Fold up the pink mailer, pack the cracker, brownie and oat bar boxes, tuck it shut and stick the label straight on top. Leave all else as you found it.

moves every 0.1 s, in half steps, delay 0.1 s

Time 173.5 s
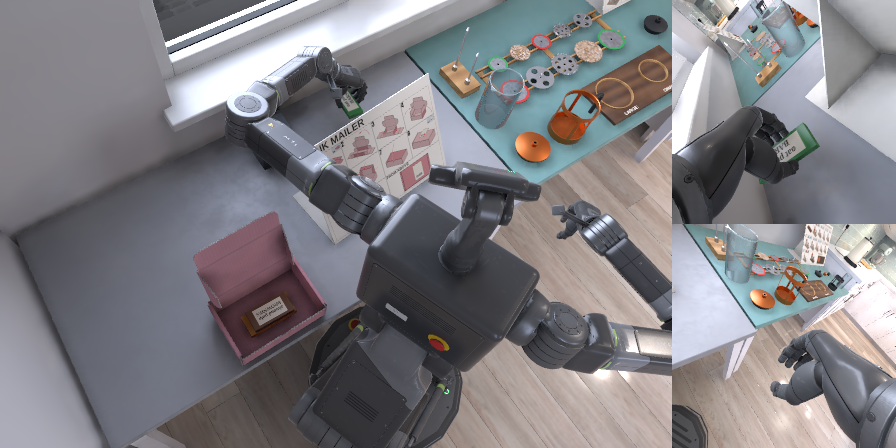C564 R659821400488599507547500588032t515524625i521571626m504570625r488571622l473573609e694774307 L528835508500600500408500461039t516480624i521426625m504427626r487428621l473432610e465765438

L505386495
L505386495
L505388493
L507386493
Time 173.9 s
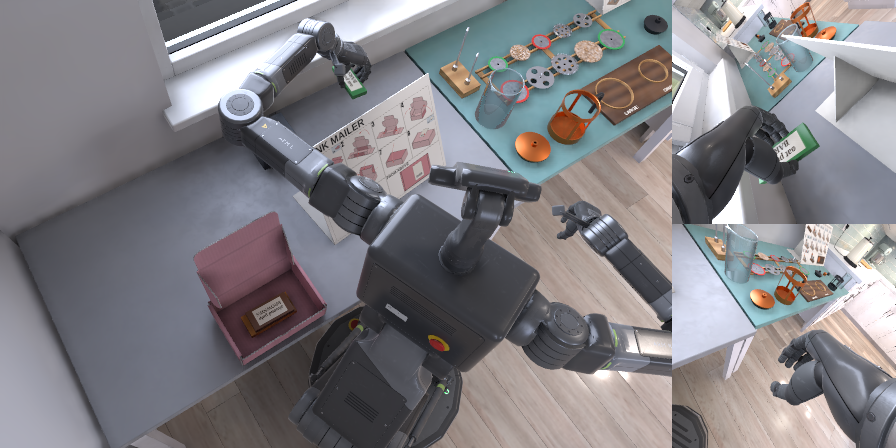C564 R659821400488599507547500588032t515524625i521571626m504570625r488571622l473573609e694774307 L529809507500600500408500460039t516480624i521426625m504427626r487428621l473432610e463761436

L508386490
L514388489t500463487m501513495
L518392486
L530396476498498500500
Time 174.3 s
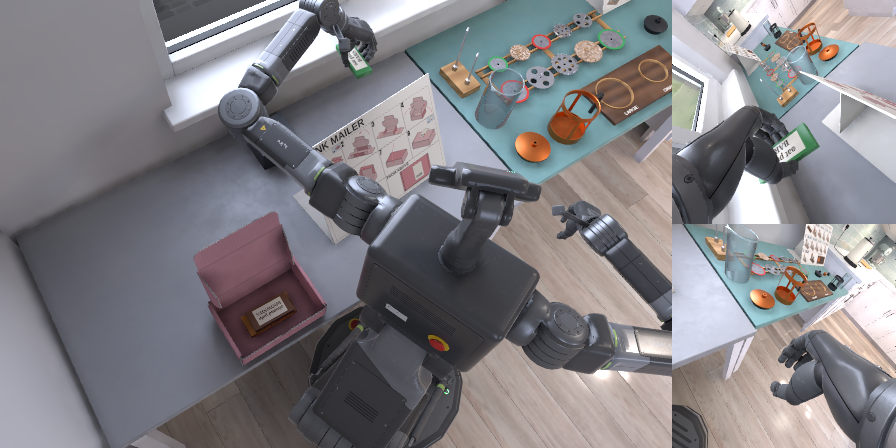C564 R659821400488599507547500588032t515524625i521571626m504570625r488571622l473573609e694774307 L530787505500600500408500460039t515480624i521427625m504427626r487428621l473432610e464761438

L546408464498494500500e531506532
L568428455498494498500
L584444450496492499500
L594462448496494499500
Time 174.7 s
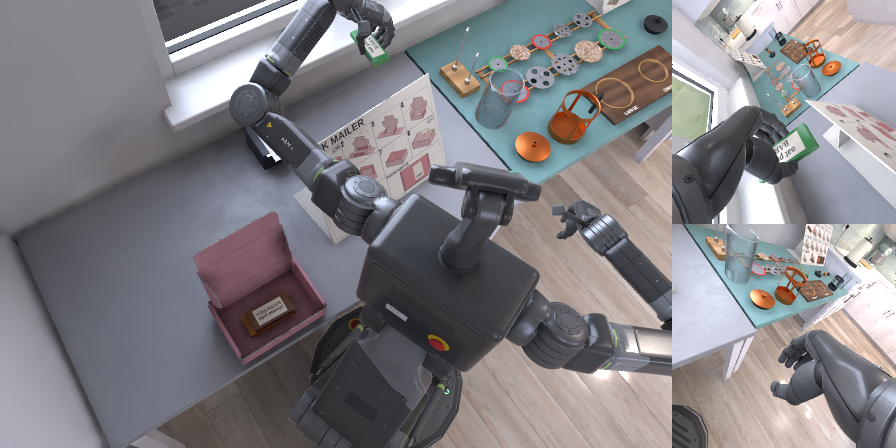C564 R659821400488599507547500588032t515524625i521571626m504570625r488571622l473573609e694774307 L541770498501600499410500457039t515480624i521427625m504427625r487428621l473432610e470763444

L596470448496494499500
L597478447498494498500
L599482447498494498500
L599484447498496498500
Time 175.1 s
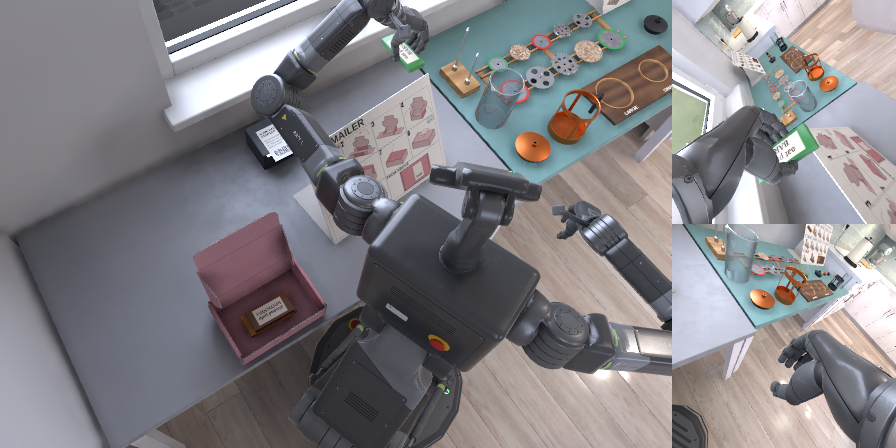C564 R659821400488599507547500588032t515524625i521571626m504570625r488571622l473573609e694774307 L560764488502600496412500453039t515480624i521427625m504427625r487428621l473432610e482765452

L599488447498496498500
L599492447498496498500
L592494451498496498500e568492525
L558496466
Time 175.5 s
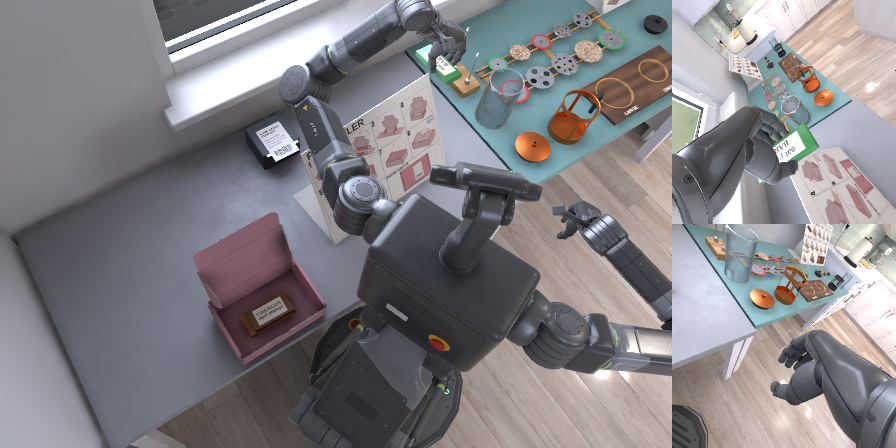C564 R659821400488599507547500588032t515524625i521571626m504570625r488571622l473573609e694774307 L581763477503600494413500450039t515480624i521427625m504427625r487428621l473432610e497765460

hold
hold
L496498499500500498500
hold
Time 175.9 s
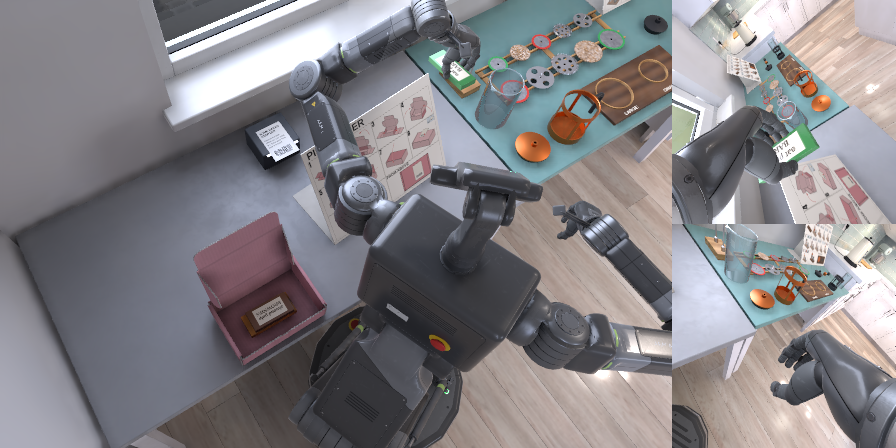C564 R659821400488599507547500588032t515524625i521571626m504570625r488571622l473573609e694774307 L586762475503600494414500449039t515480624i521427625m504427625r487428621l473432610e502764462

B499500502
B498500507
B496500514
B494500522
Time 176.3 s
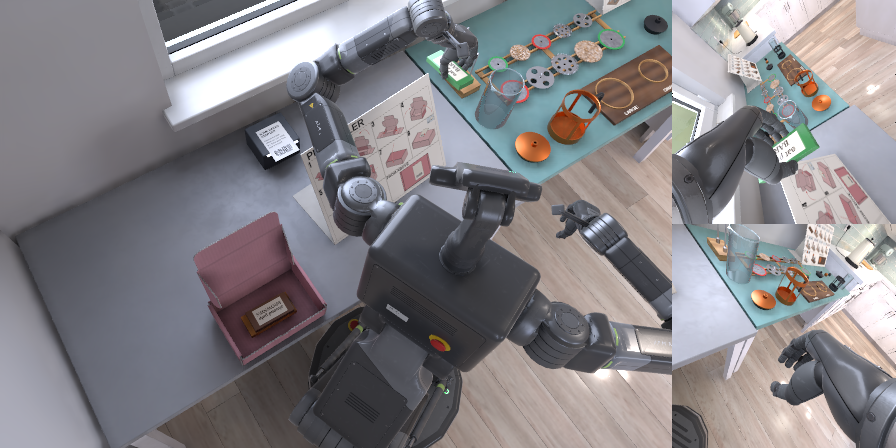C564 R658821401488599506546500589032t515524625i521571626m504570625r488571622l473573609e694774307 L584762474504600494414500448039t515480624i521427625m504427625r487428621l473432610e501764461

B491500530
B489500536
B487500544
B485499551
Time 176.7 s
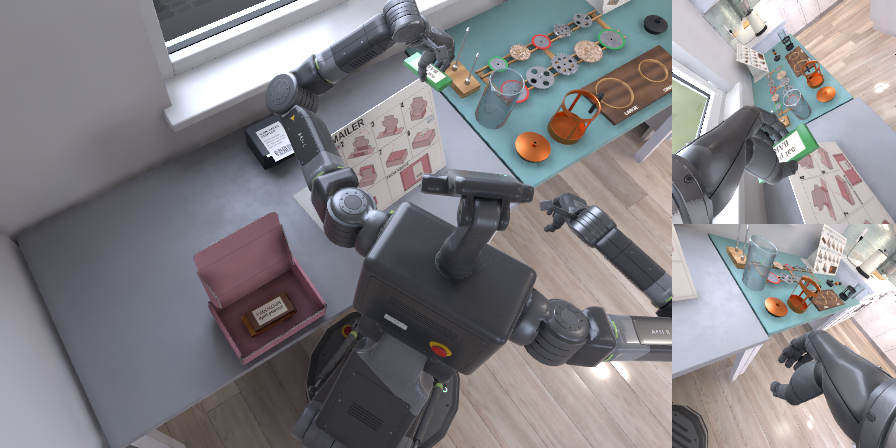C564 R650821406487599505538500593032t515524625i521571626m504570625r488571622l473573609e695774315 L569762472504600494420500440039t515480624i521427625m504427625r487428621l473432610e489764452

B484499556
B482499562
B480499567
B479499571
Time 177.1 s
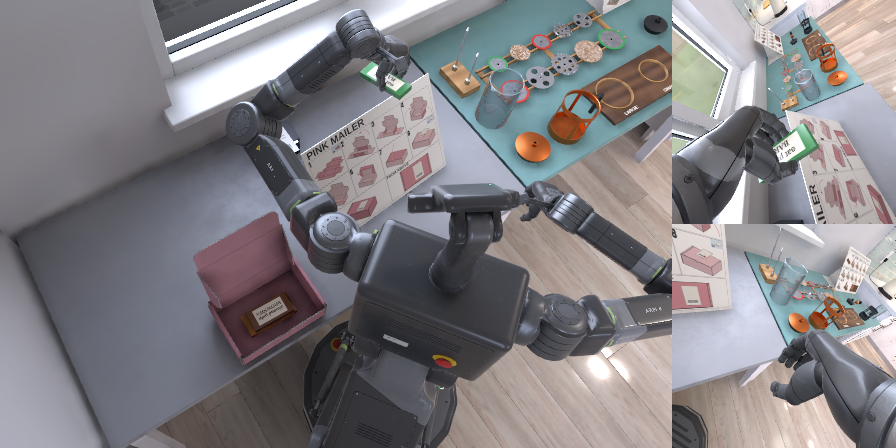C564 R634821414486599503521500598032t515524625i521571626m504570625r488571622l473573609e694774331 L542762465505600495431500427039t515480624i521427625m504427625r487428621l473432610e469764432

B478499575
B477498579
B476498580
B476498583
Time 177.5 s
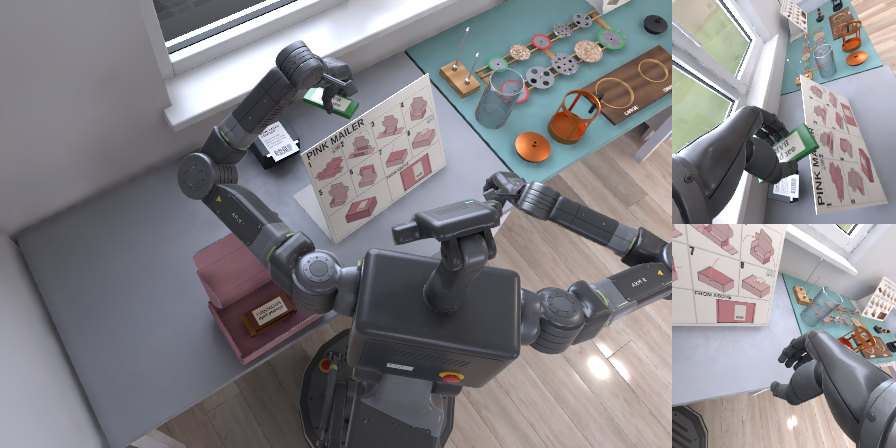C564 R611821419486599500498500600032t515524625i521571626m504570625r488571622l473573609e689774352 L511762448506600496449500414039t515480624i521427625m504427625r487428621l473432610e447764400

B475498585
B475498585
B475499584
B476499582
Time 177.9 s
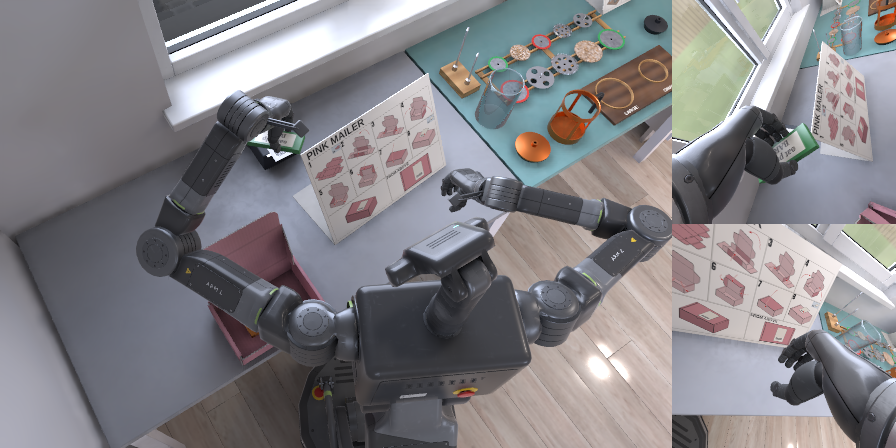C564 R586821419487599496473500596032t515524625i521571626m504570625r488571622l473573609e678774374 L481762421507600498473500404039t515480624i521427625m504427625r487428621l473432610e432764359

B476498582
B477498579
B478499576
B479499572
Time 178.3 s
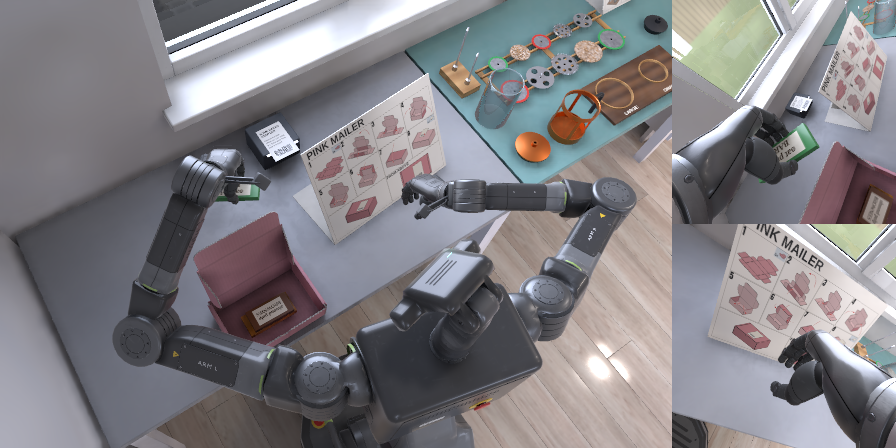C564 R562821413488599493451500587032t515524625i521571626m504570625r488571622l473573609e662774391 L460762390507600500497500400039t515480624i521427625m504427625r487428621l473432610e427764318

B480499567
B482499562
B483499558
B485499551
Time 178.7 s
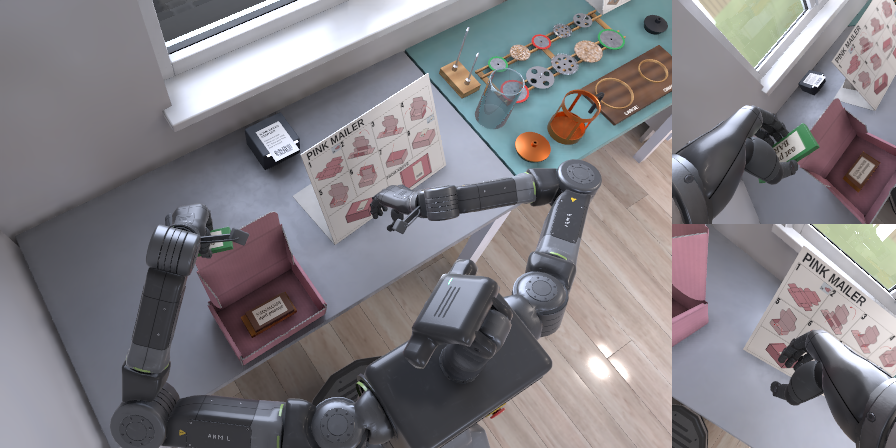C564 R544821403490599491434500575032t515524625i521571626m504570625r488571622l473573609e646774402 L449762361507600502517500401039t515480624i521427625m504427625r487428621l473432610e431764282

B487500545
B489500538
B491500531
B493500524
